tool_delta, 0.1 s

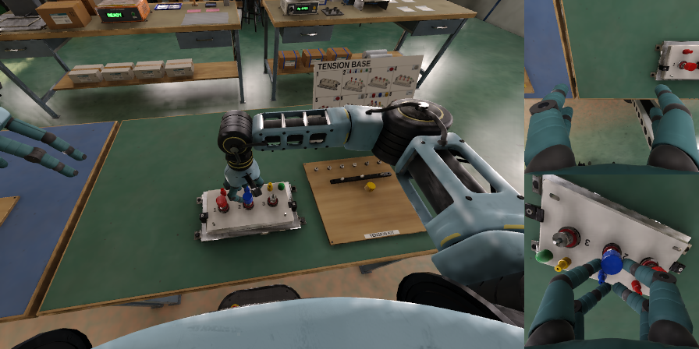R -50 475 278, 0 100 0, -87 0 -49, 22, tips 19 -18 131, 19 20 131, -19 9 128, -19 -9 128. L -400 260 202, 0 100 0, 99 0 13, 112, tips 19 66 131, 19 -66 131, -19 -66 131, -19 66 131. Base. Camera 571, 0 82 58, 100 0 0

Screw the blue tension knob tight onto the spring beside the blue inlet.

R501499500500500497486t500500500i500499499m500500500r500499500 L500500500500500500500 B500500500
